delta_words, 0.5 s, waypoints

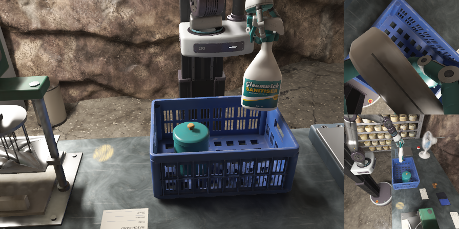R 232 325 872, 13 88 -46, -97 2 -25, 24, tips 0 -32 122, 10 6 121, -11 6 121. Camera 1589, -2 54 84, 100 4 0

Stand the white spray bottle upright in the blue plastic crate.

R left 42 down 105 near 21 cw 5 close 15t500510497i486491490m515490489
